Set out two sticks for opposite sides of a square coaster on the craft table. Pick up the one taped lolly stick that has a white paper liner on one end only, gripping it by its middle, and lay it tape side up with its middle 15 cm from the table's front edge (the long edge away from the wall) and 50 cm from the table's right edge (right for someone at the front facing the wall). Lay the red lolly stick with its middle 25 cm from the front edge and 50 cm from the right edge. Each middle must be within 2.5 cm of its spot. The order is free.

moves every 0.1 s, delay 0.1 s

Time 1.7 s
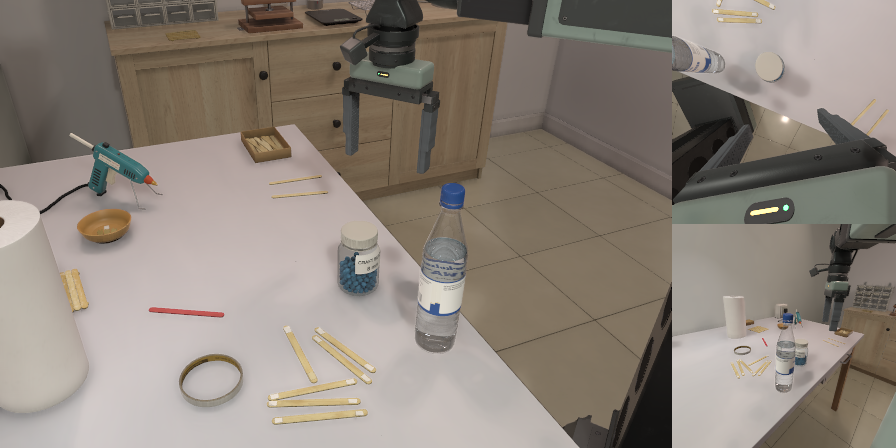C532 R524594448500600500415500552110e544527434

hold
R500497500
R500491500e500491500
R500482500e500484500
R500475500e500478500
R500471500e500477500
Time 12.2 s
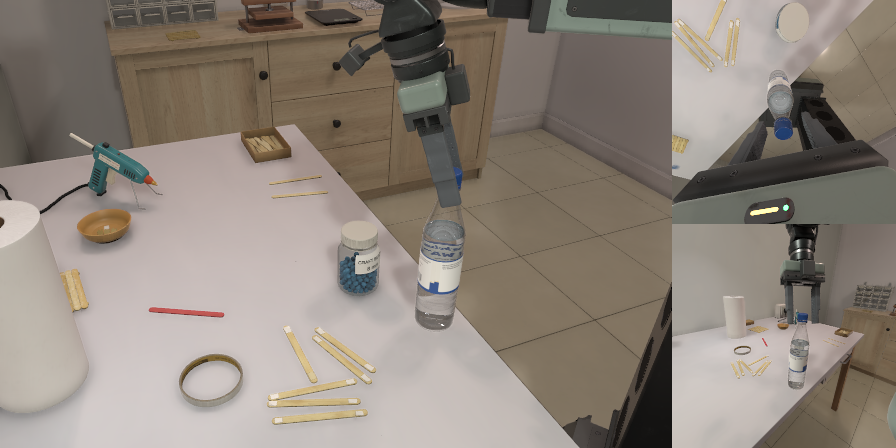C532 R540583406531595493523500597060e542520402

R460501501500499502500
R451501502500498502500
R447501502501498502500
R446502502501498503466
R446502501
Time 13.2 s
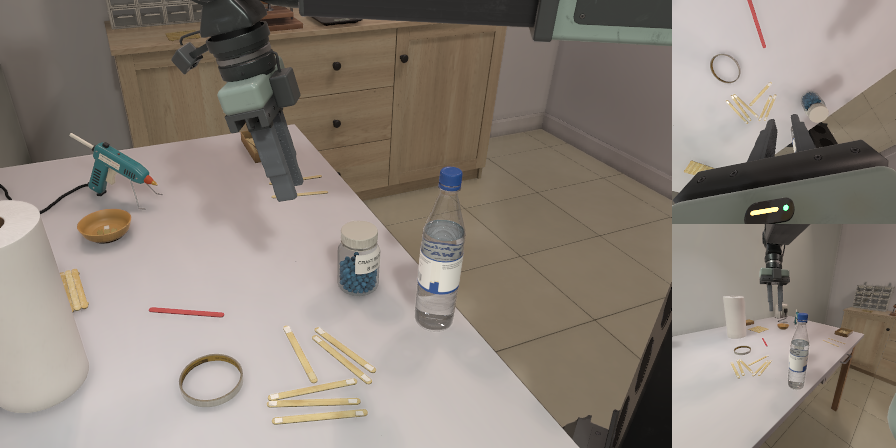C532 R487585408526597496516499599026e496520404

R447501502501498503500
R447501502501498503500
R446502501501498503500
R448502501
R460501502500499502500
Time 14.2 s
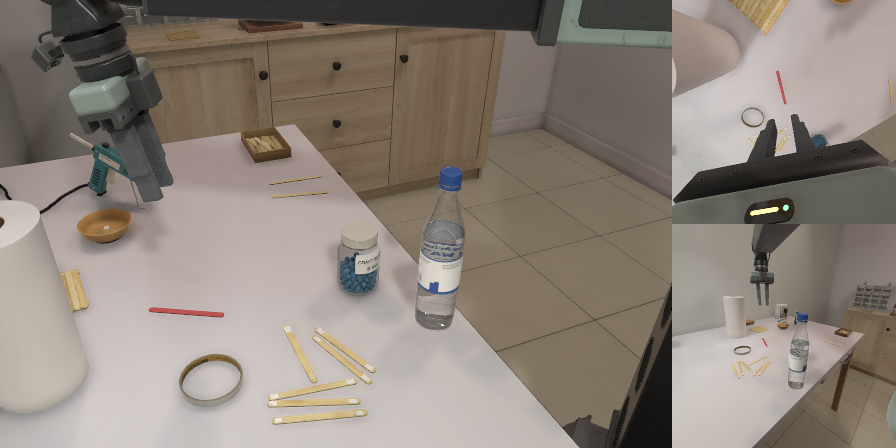C532 R448585410521598499512499599026e458520405

hold
hold
R500503500
R500508500e500508500
R500514500e500514500
R500519500e500519500
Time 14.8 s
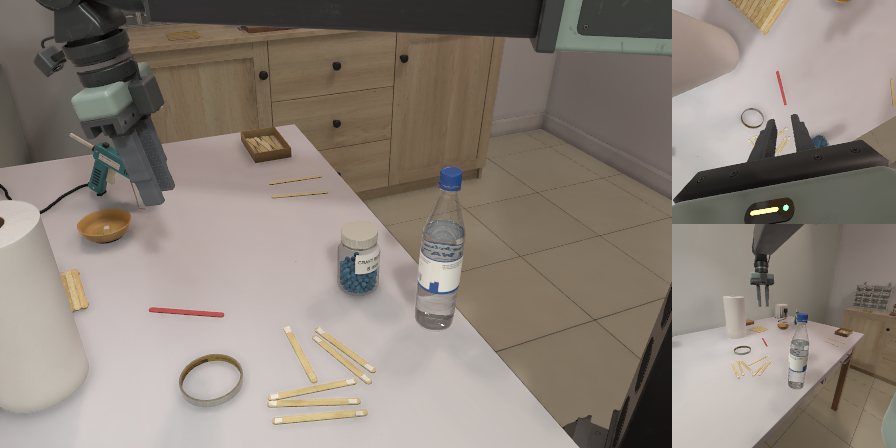C532 R448588410521598499512499599026e458521405

R500524500e501522500
R500528500e503523499
R500529500e503522500
R500528500e501522500
R500529500e501522500
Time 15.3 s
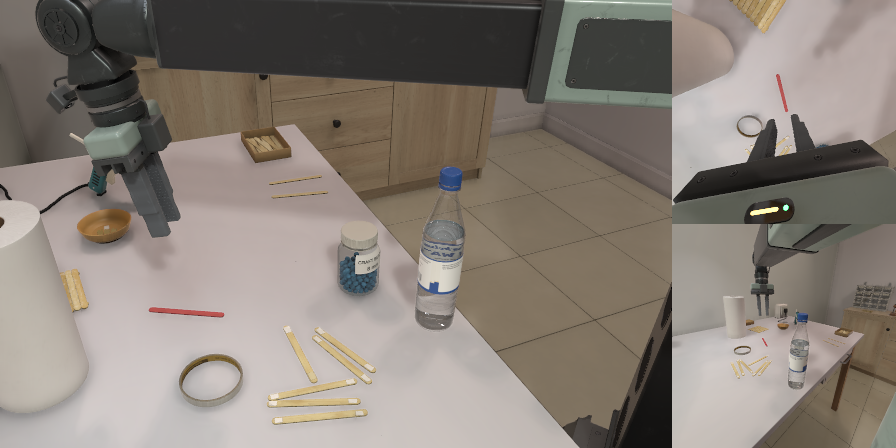C532 R448600410519598499512499599026e459533405

R500528500e500522500
R500527500e500522500
R500529500e500522500
R500528500e500522500
R500528500e500522500
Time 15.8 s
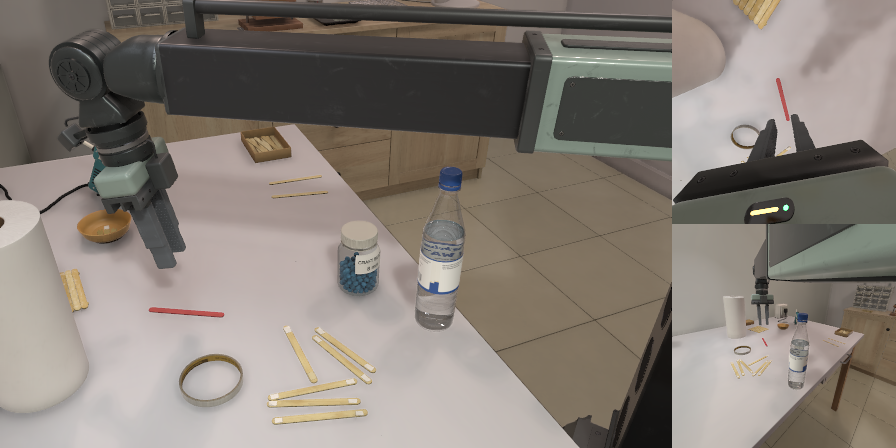C532 R448612410519598499512499599026e459545405

R500529500e500522500
R500528500e500522500
R500528500e500522500
R500527500e500522500
R500527500e500522500
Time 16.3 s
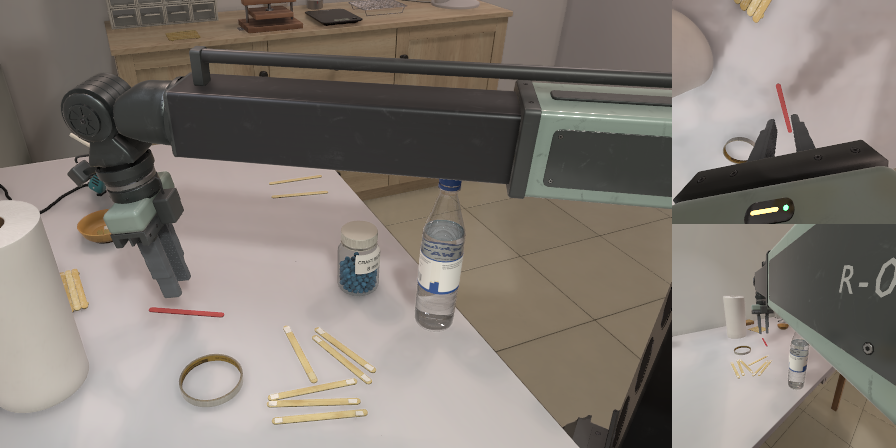C532 R448625410519598499512499599026e459558405

R500524500e498522500
R500519500e497520500
R500512500e498512500
hold
hold
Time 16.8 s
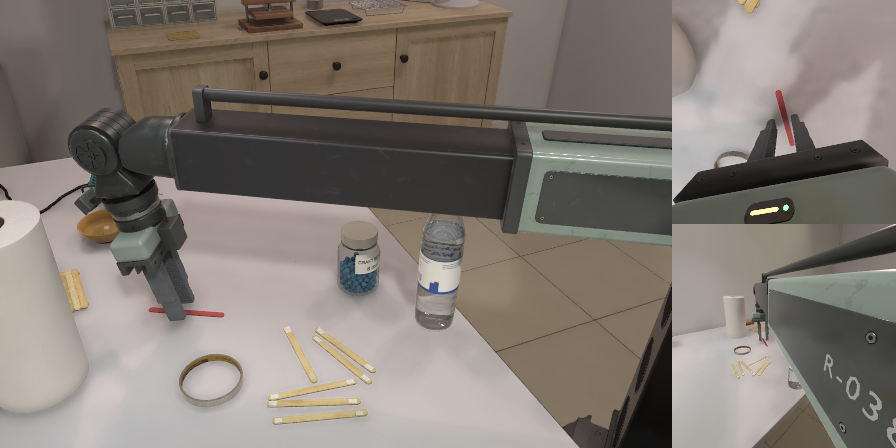C532 R448634410521598499512499599026e458568405

hold
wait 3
R500501500
R500504500
R500505500
hold
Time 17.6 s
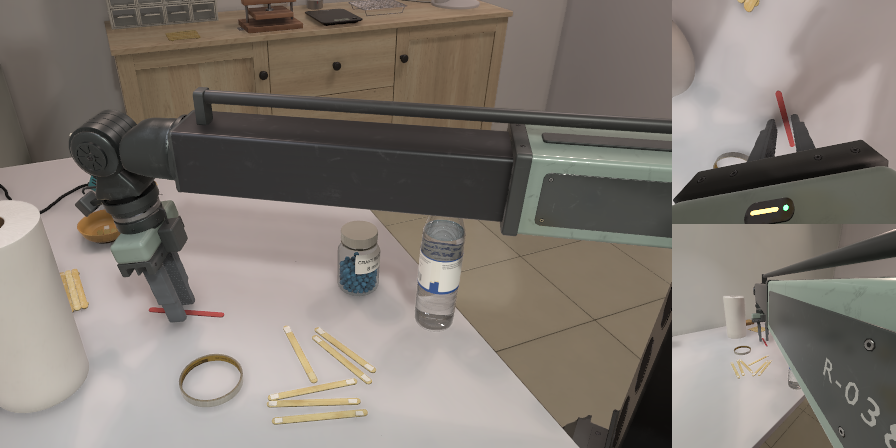C532 R448635410521598499512499599026e458569405

hold
R500500500
hold
hold
hold
R500501500
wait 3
R500501500500500500474
hold
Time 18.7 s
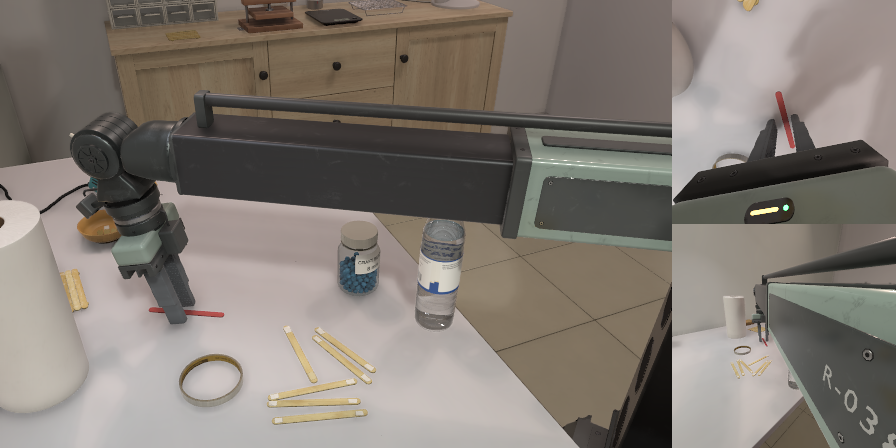C532 R448636410520598498512499599026e458570405

hold
R500500502501500499500
hold
hold
hold
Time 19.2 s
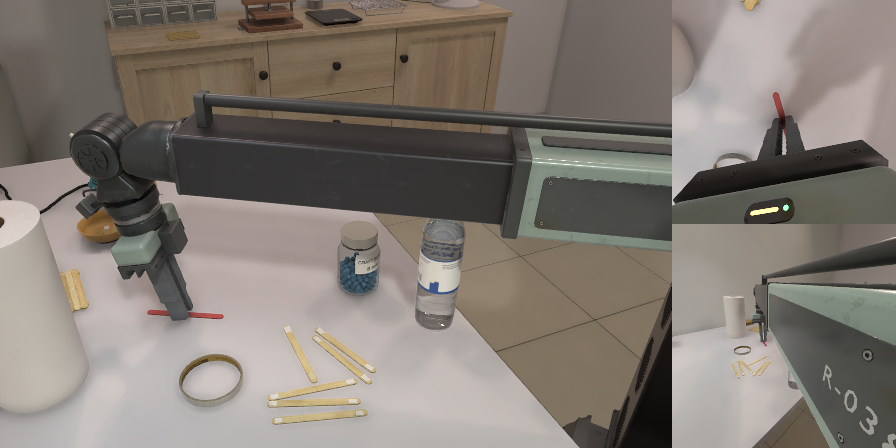C532 R448636410521598498512500599009e458570405

hold
R500499501
R500492501e500492499
R500483500e500483499
R500477500e500478499
R500478500e501478500
R500483500e501483500
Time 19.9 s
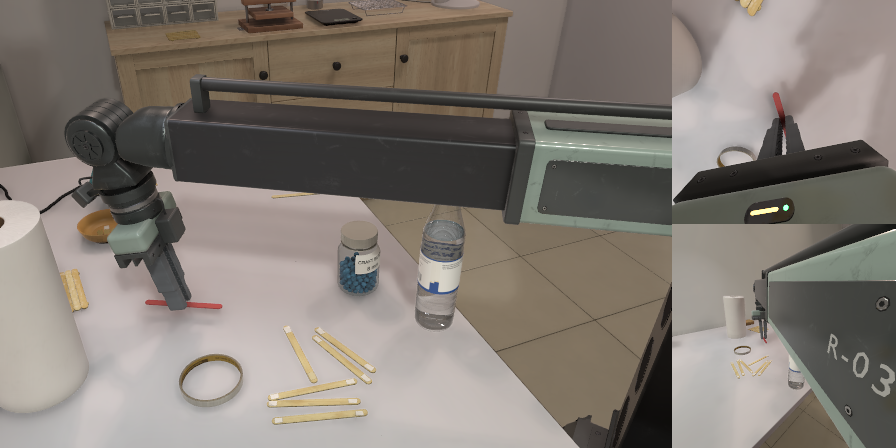C532 R448630410521598499512499599009e458564405

R500491500e501491500
hold
hold
R504501509501506501500
R508501519501513501500
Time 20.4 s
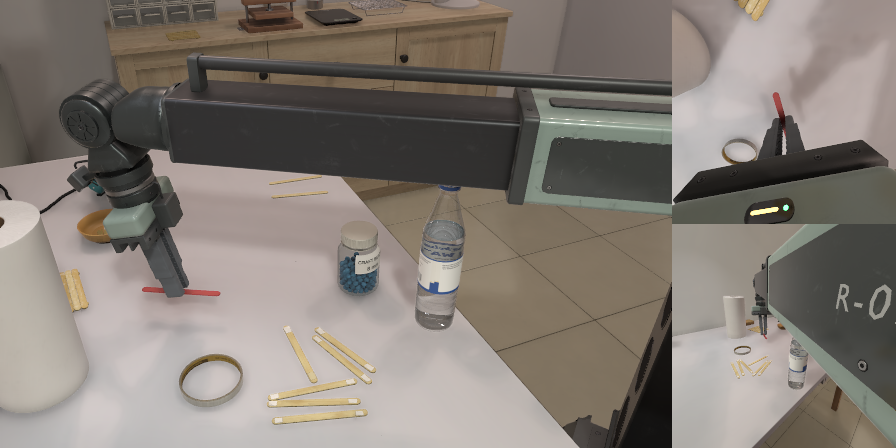C532 R448625410521598499512499599009e458560405

R512501530500521502500
R514501537500527502500
R516500541500529502500
R516500541500529501500
R516500541499529500500
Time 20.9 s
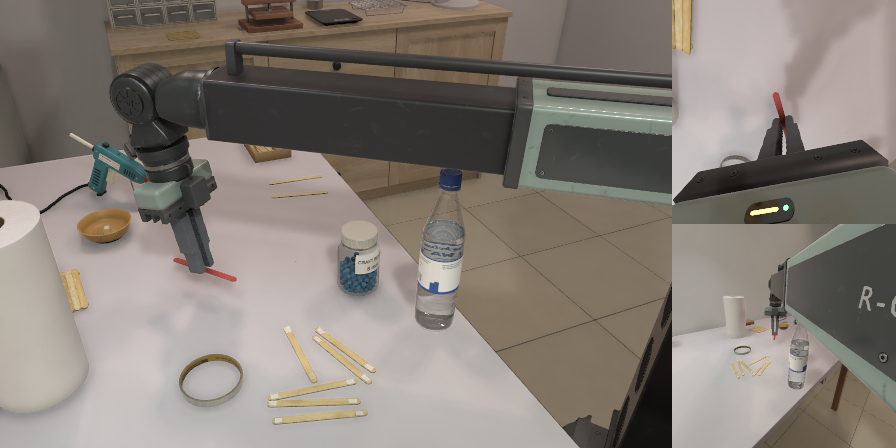C532 R455626426516598492550499587009e467560423

R516500541499529500500
R516499541499529500500
R516499539499528499500
R512499531499522499500
R508499520499514499500
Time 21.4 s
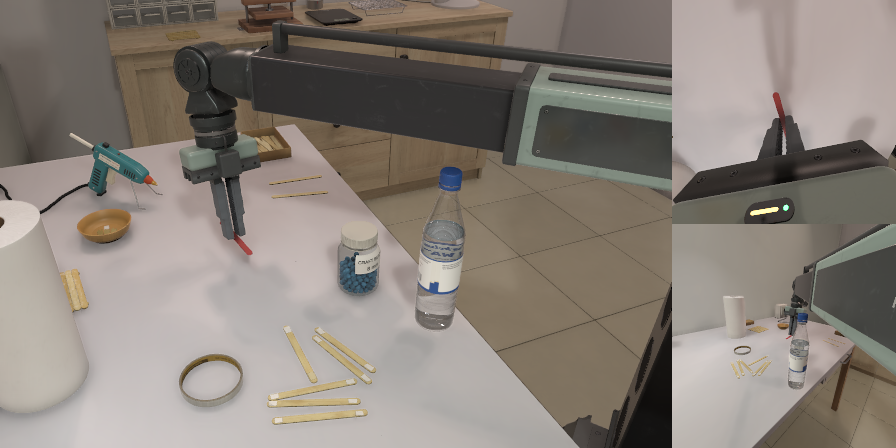C532 R464626448509598483587500548009e479560447

R504500509500507499500
R501500503
hold
hold
hold
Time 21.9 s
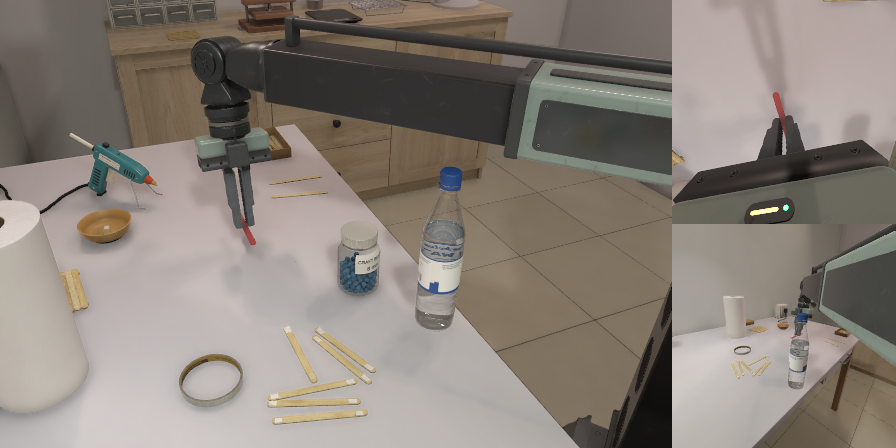C532 R466625453508598481593499536009e482560453

R500505500e501505501
R500513500e501514501
R500521500e501520500
R500522500e501522500
R500519500e501519501
R500511500e501511501
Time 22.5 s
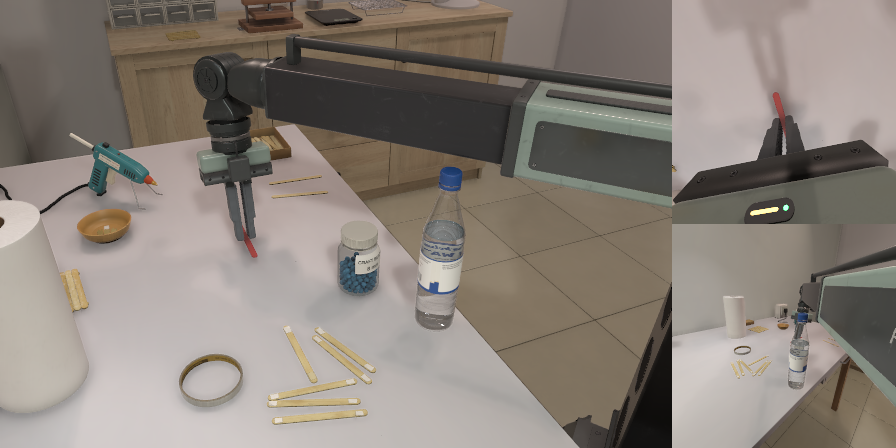C532 R466633453508598481593499536009e482567453

hold
hold
hold
hold
R500500499500500500514
hold
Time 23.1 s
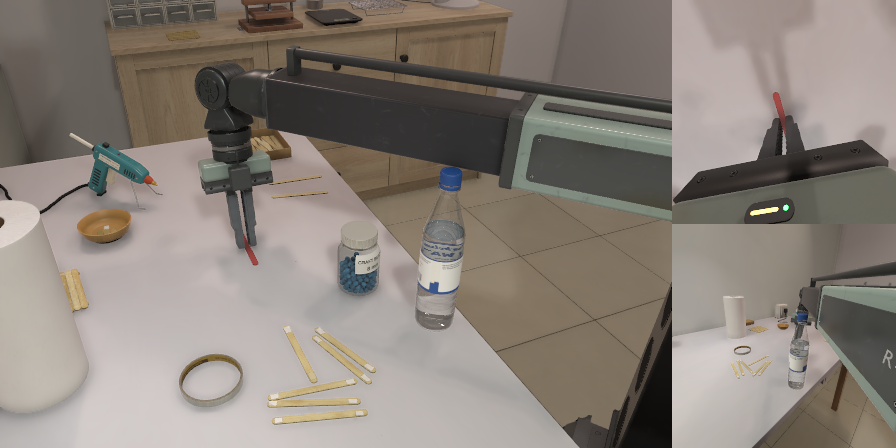C532 R466636453508598481593499536009e482570453

hold
hold
hold
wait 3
R500499500
R500494500e501494501
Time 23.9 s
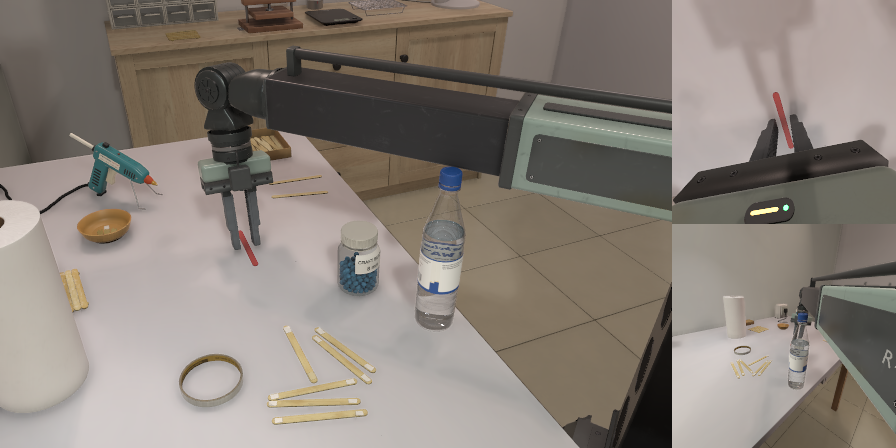C532 R466636453508598481593499536023e482570453

R500486500e501486501
R500479500e500480502
R500477500e500478501
R500480500e501480501
R500488500e501488501
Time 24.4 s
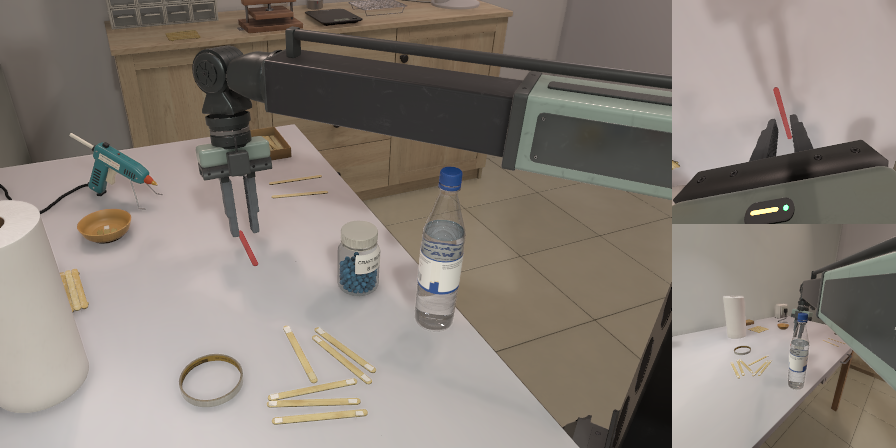C532 R466628453508598481593500536023e482562453

hold
hold
R500500500
hold
hold
R504500489500500501500
